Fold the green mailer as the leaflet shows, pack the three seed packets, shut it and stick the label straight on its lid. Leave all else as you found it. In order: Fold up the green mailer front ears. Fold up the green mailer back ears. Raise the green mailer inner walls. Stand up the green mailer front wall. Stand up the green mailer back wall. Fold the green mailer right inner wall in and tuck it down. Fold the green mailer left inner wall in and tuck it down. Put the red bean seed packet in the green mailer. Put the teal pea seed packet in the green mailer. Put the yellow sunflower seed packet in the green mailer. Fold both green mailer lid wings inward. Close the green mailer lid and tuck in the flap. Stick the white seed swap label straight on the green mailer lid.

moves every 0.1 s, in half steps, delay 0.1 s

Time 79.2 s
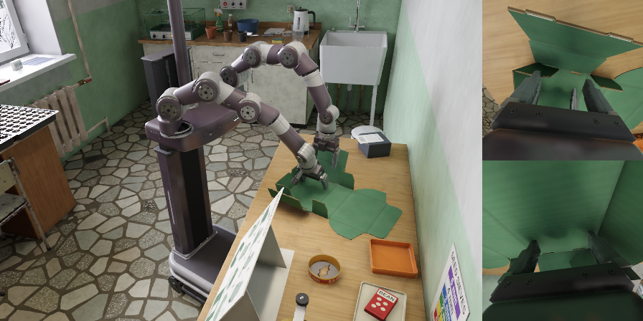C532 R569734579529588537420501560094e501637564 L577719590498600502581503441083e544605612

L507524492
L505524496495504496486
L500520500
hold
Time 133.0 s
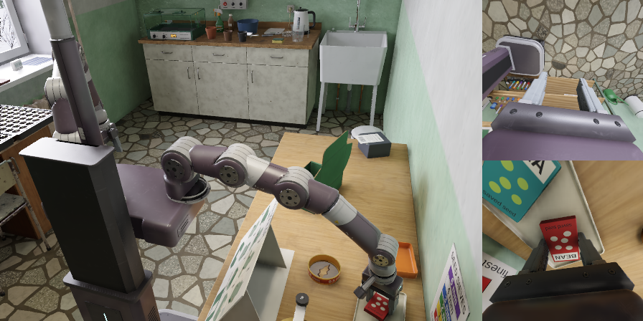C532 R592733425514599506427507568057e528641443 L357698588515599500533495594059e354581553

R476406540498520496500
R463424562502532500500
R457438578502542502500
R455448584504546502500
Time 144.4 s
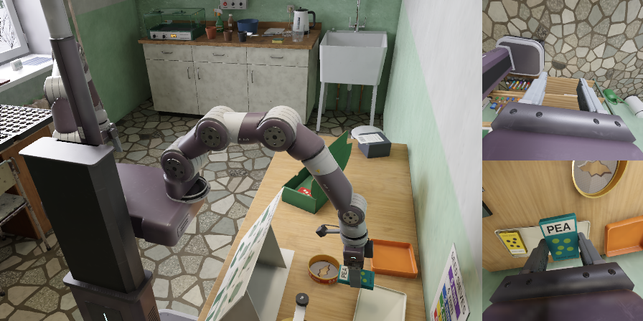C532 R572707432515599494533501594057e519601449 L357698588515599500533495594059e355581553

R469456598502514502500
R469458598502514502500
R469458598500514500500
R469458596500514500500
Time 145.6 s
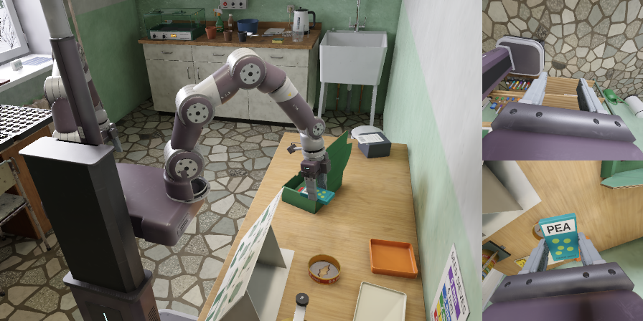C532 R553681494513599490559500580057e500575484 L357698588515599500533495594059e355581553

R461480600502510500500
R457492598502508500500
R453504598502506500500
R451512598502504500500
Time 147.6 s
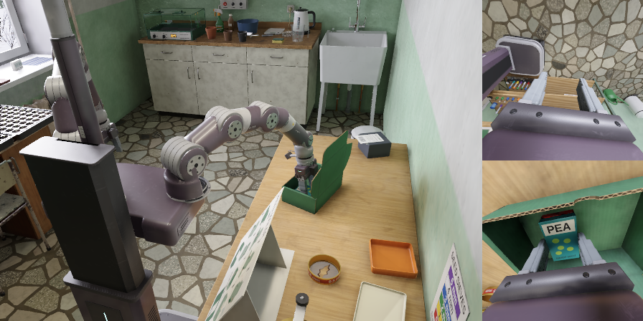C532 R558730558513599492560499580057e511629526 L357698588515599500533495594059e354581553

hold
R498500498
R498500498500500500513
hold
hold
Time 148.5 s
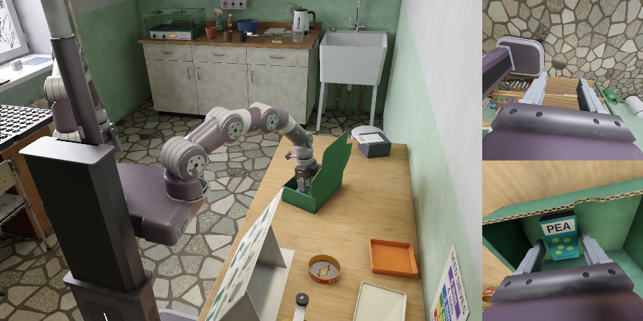C532 R558729559513599491560499580070e511630526 L357698588515599500533495594059e354581553

R484390492502502500500
R470392480
R454400468500504502500
R440410455498506502500
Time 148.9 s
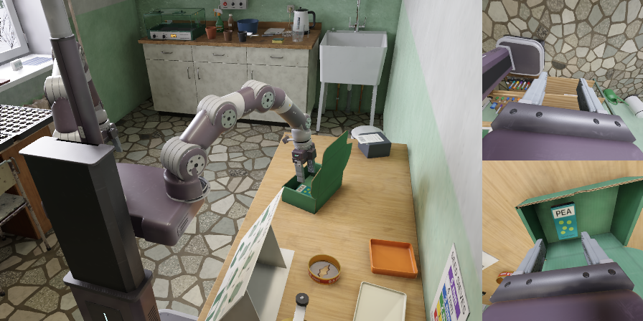C532 R554707556514599493561497579070e507610523 L357698588515599500533495594059e354581553

R434416451498508504500
R434422447498508504500
R441424439496506504500
R455428430496506504500
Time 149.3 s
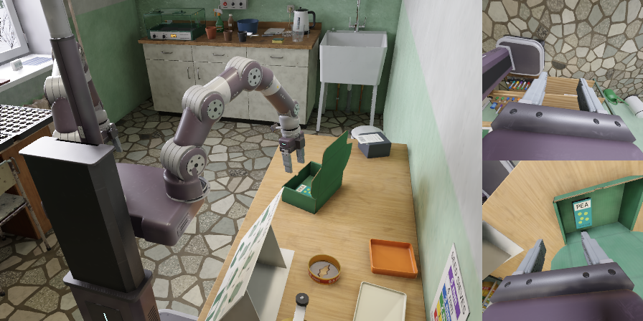C532 R541690546513599492565498576070e498589515 L357698588515599500533495594059e354581553

R485444414498504504500
R513460402498500504500
R535474398
R545480396498496502500
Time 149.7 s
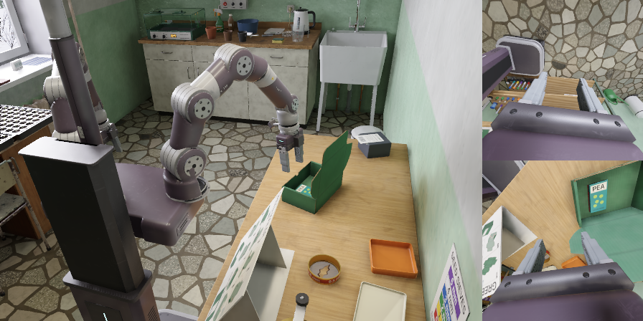C532 R539679528511599491566499575070e492577503 L357698588515599500533495594059e354581553

R547484396500496500500
R543490396500496500500
R537498394498496500500
R533510392498494498500
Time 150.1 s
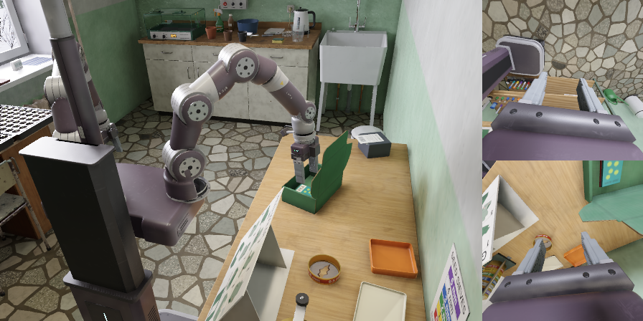C532 R549677506510599492564499577070e495574491 L357698588515599500533495594059e354581553

R525522390498494498500
R521528390498494498500
R517530392498496498500
R515534390498496498500
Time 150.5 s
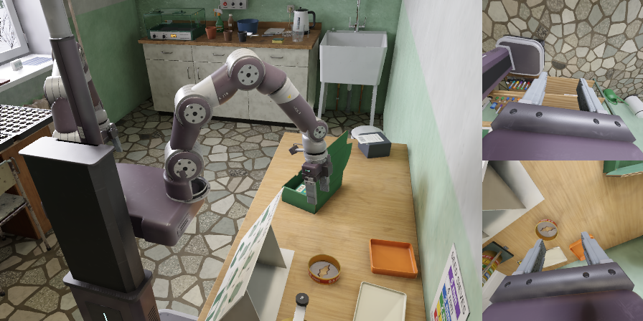C532 R554682483512599492560499580070e500575481 L357698588515599500533495594059e354581553

R515534392498494498500
R517534392496494498500
R517532394496494498500
R517534392498494498500
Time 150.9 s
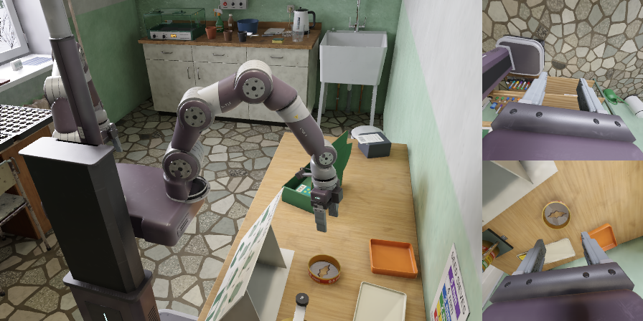C532 R558689461513599492557500582070e505579470 L357698588515599500533495594059e354581553

R517534390498494498500
R517534390498494498500
R515532392498494498500
R515532394498494498500
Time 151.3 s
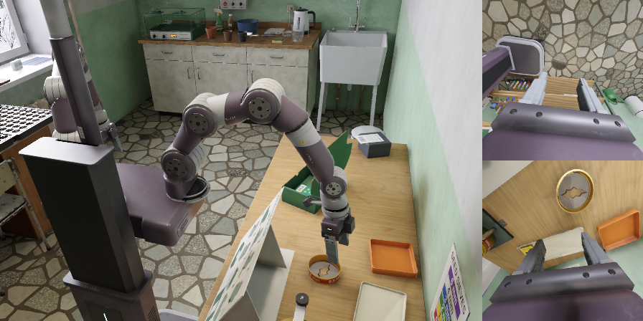C532 R562697438514599492553500585070e510587457 L357698588515599500533495594059e354581553

R515534394498494496500
R515536392498494496500
R517534392
R517534392498496498500
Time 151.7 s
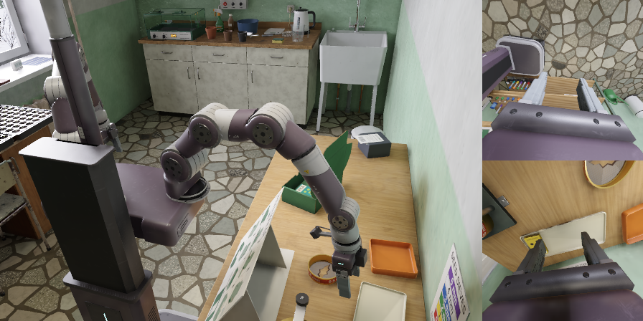C532 R565705416515599492550499587070e514596444 L357698588515599500533495594059e354581553

R517532392496494498500
R515534392496494498500
R515534394498494498500
R515532402498494498500
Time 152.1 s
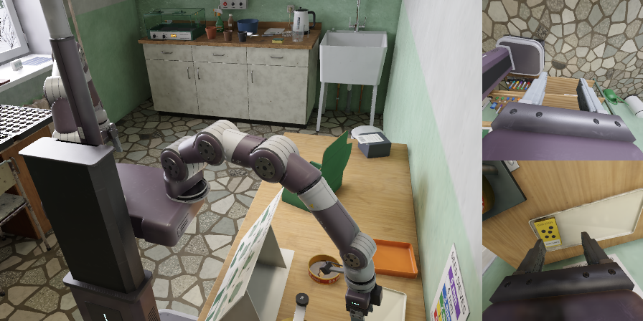C532 R569712393516598492546500589070e515611431 L357698588515599500533495594059e354581553

R509518438
hold
hold
R498498500498500498500
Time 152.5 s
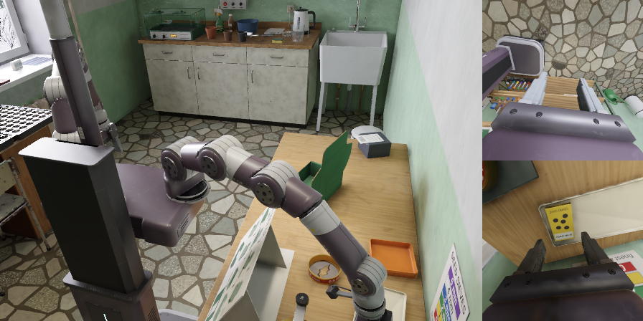C532 R571716382516598492544500590070e515623424 L357698588515599500533495594059e354581553

hold
hold
R498526500
R498554502502500502500
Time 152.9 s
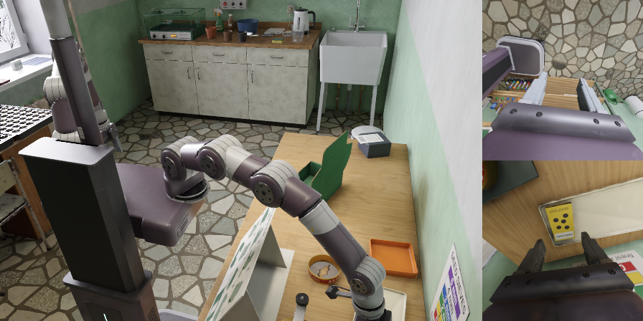C532 R571716382517598491544500590070e515623424 L357698588515599500533495594059e355581553

R498566502
R498562500
R498546500
R498524502
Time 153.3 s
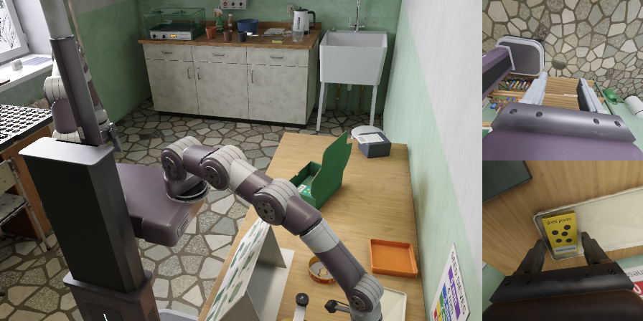C532 R571730382516599493544500590070e516635423 L357698588515599500533495594059e355581553

R500508506
R502500510
R504498512
R506498512
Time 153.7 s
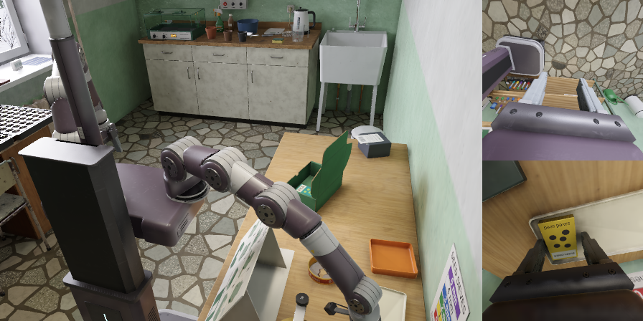C532 R571732383516598492544500590070e516638423 L357698588515599500533495594059e354581553

R504502508
R500506502
hold
R498500500
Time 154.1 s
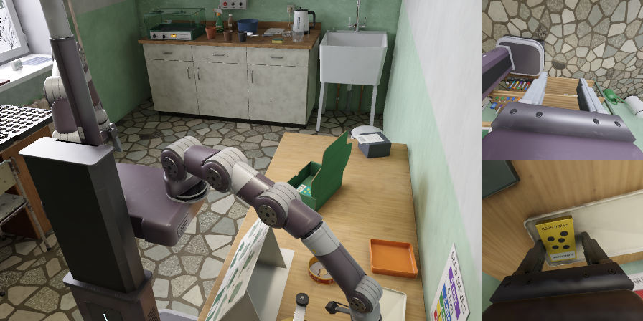C532 R572733385516598492544500590070e517639424 L357698588515599500533495594059e355581553

R498498502500500500500
R498498502500500500496
hold
hold
R498496500500500500496
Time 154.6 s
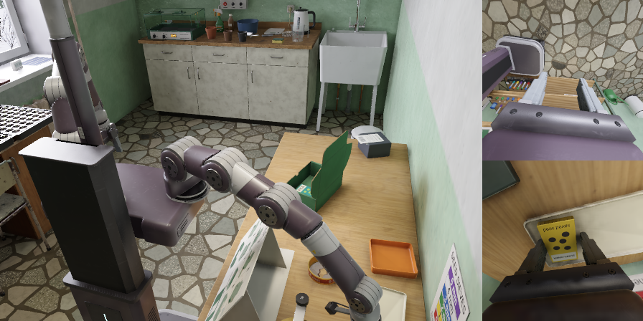C532 R572734385516598492544500590066e517639424 L357698588515599500533495594059e355581553

hold
R500498500500500500496
hold
R498498502500500500496
